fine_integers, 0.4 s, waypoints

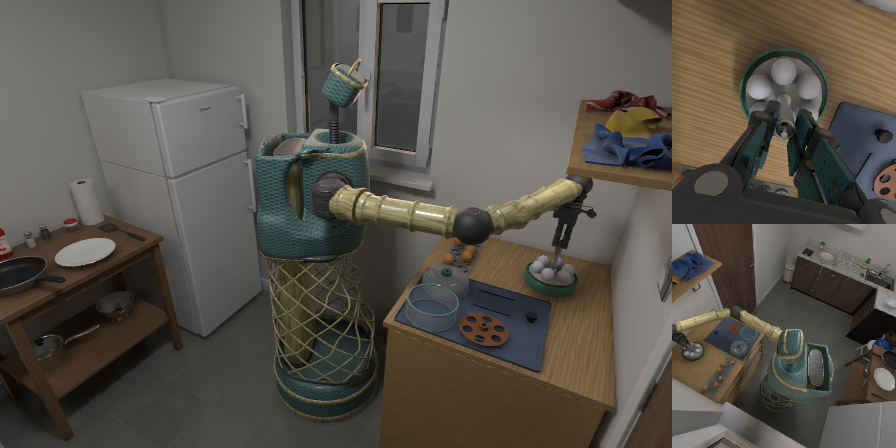R 933 -138 194, 0 0 -100, -37 -93 0, 21. Base. Camera 319 -1563 956, -15 87 -47, 99 17 0
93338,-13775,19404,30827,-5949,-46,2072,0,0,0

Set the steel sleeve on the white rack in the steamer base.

93346,-13801,15354,30838,-5948,-32,1487,-3,0,-2
